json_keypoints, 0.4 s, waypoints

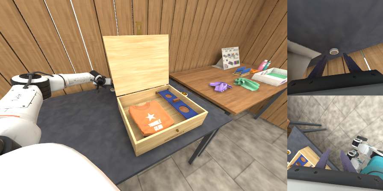R 356 -209 1042, 18 18 -97, -97 -12 -20, 46. L 581 732 866, 58 39 -71, -56 83 -1, 69. Base. Head 35 35. Camera 142 51 1299, 67 47 -57, 57 -82 0
{"right": {"points": [334.2, -231.0, 1157.6, 387.7, -205.3, 1048.3, 324.1, -213.4, 1034.9]}, "left": {"points": [510.9, 684.5, 951.3, 555.9, 768.6, 865.9, 606.2, 694.7, 866.4]}, "base": [0.0, 0.0, 0.000], "head": [0.612, 0.611]}

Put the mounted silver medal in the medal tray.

{"right": {"points": [334.1, -231.0, 1157.6, 387.6, -205.3, 1048.3, 324.0, -213.4, 1034.9]}, "left": {"points": [522.5, 690.6, 939.6, 567.5, 774.7, 854.2, 617.8, 700.8, 854.7]}}
